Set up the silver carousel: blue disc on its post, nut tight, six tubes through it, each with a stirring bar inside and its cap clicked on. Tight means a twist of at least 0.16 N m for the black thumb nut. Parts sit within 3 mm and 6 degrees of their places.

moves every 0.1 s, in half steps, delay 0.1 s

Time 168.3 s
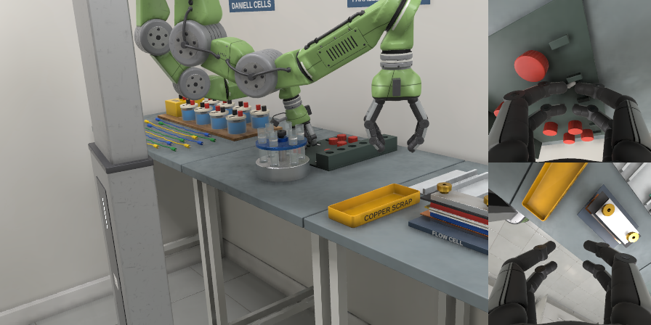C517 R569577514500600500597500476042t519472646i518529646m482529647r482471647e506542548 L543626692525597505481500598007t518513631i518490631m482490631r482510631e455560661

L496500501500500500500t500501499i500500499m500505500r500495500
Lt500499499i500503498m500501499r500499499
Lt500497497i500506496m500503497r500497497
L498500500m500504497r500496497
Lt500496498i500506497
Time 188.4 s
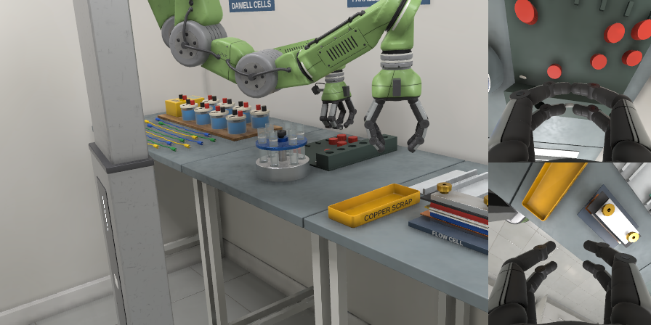C517 R569577514499600500597501476042t519472646i518529646m482529647r482471647e506542548 L563603668505600496574499567000t518508630i518495630m482487631r482513631e483547661

L416444459499500502500
L413452458
L411456456
L410460454
L408466455
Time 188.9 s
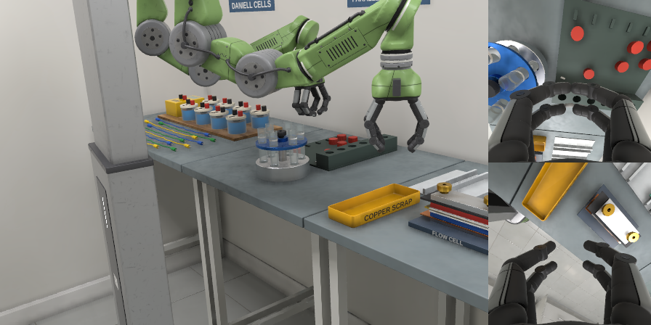C517 R569577514499600500597501476042t519472646i518529646m482529647r482471647e506542548 L540590657505600496574499567000t518508630i518495630m482487631r482513631e463550656

L406472455
L404476454e418488492
L404482454e415480497
L406488455e416484502
L411498458e423494507
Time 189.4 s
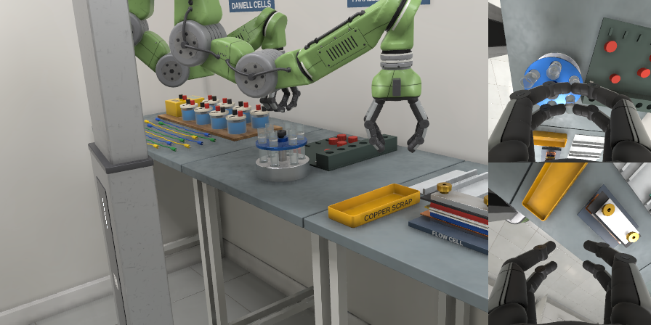C517 R569577514499600500597501476042t519472646i518529646m482529647r482471647e506542548 L518585646505600496574499567000t518508630i518495630m482487631r482513631e445549654

L420510462t500498499
L437524470
L456532480
L475534490
L488528495
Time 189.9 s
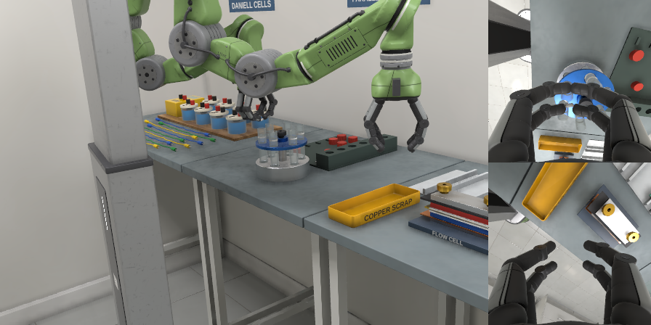C517 R569577514500600500597500476042t519472646i518529646m482529647r482471647e506542548 L502590638504600496574500567000t518508630i518495630m482487631r482513631e428551657

L496518499
Lt500499499
hold
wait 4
L499500502t500500499i500501499m500503498r500497498
Lt500504500i500495500m500499499r500501499
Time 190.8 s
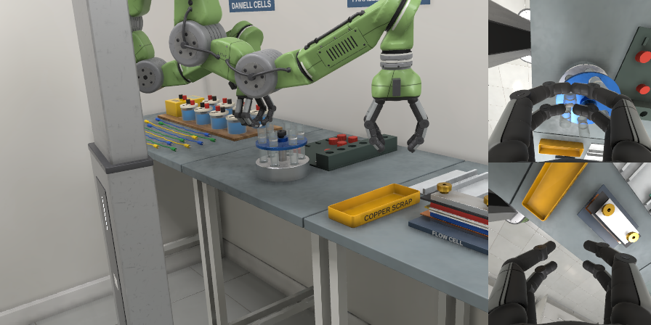C517 R569577514500600500597500476042t519472646i518529646m482529647r482471647e506542548 L502592637504600496574500567000t518508630i518495630m482487631r482513631e427552657

L499498502t500510501i500488501m500495500r500506500
Lt500511501i500486501m500493500r500507500
L499496502
L498494500t500503500r500503500
L498484500
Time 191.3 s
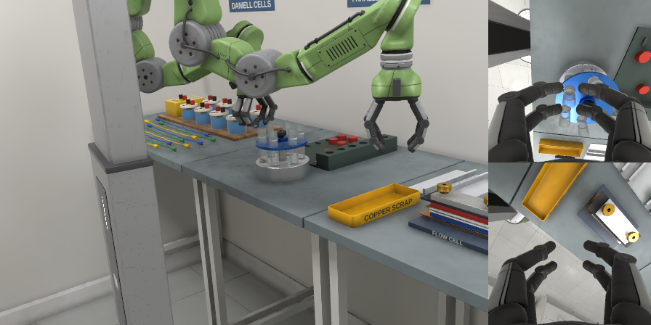C517 R569577514500600500597500476042t519472646i518529646m482529647r482471647e506542548 L502592638504600496574500567022t518520631i518481631m482481631r482519631e428552657

L498472500
L498462500
L496460501
L496474501
L499490502
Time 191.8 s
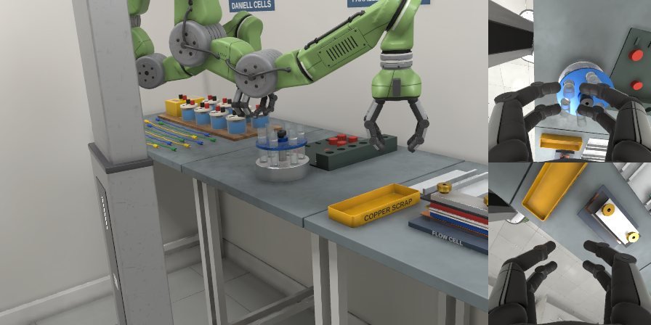C517 R569577514500600500597500476042t519472646i518529646m482529647r482471647e506542548 L502584638504600496574500567024t518520631i518480631m482480631r482520631e429548657

hold
hold
hold
Lt500506506i500494506m500494506r500506506
Lt500522515i500477515m500477515r500523515
Lt500538516i500459516m500459516r500542516
